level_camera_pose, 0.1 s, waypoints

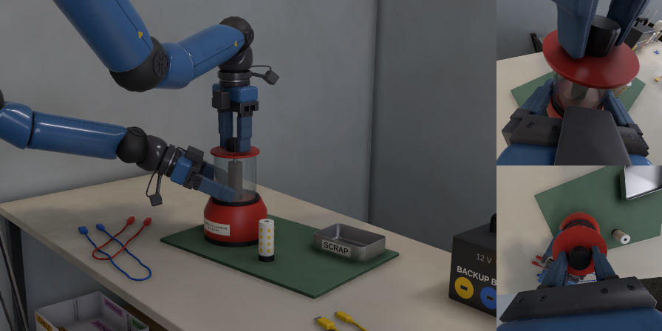R -28 356 1502, 0 100 0, 64 0 -77, 47. L -41 452 1503, 91 41 -1, -1 0 -100, 94. Base. Camera 570, 0 26 97, 100 0 0
R493589626500600500564500423047 L490613626591541499499500400094 B500500500

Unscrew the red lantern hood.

R493589626500600500503500400048 L489615626590544498498499400094
